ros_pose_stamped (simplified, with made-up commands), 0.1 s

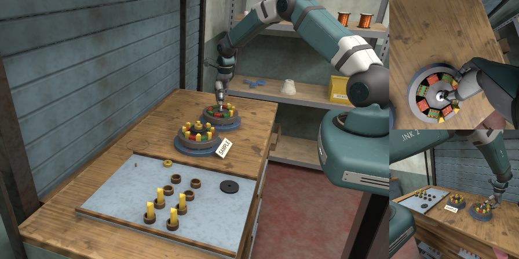R 517 -352 67, -22 56 -80, 30 -74 -60, 17, tips 20 22 125, 17 66 107, 7 43 74. Base. Camera 270 846 571, 25 -85 -46, -95 -30 3
pose: {position: {x: 0.5173, y: -0.3523, z: 0.0668}, orientation: {x: -0.931, y: -0.179, z: 0.060, w: 0.311}}
gripper: {position: 0.0174}
thumb: {thumb_x: 0.0201, thumb_y: 0.0225, thumb_z: 0.1248}
index: {index_x: 0.0174, index_y: 0.0665, index_z: 0.1072}
middle: {middle_x: 0.0065, middle_y: 0.0433, middle_z: 0.0745}
base: {forward: 0.0000, left: 0.0000, turn_left: 0.000}

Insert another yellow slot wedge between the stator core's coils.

pose: {position: {x: 0.5182, y: -0.3552, z: 0.0677}, orientation: {x: -0.931, y: -0.179, z: 0.060, w: 0.311}}
gripper: {position: 0.0209}
thumb: {thumb_x: 0.0181, thumb_y: 0.0165, thumb_z: 0.1198}
index: {index_x: 0.0174, index_y: 0.0675, index_z: 0.1072}
middle: {middle_x: 0.0065, middle_y: 0.0433, middle_z: 0.0738}
base: {forward: 0.0001, left: 0.0000, turn_left: 0.000}
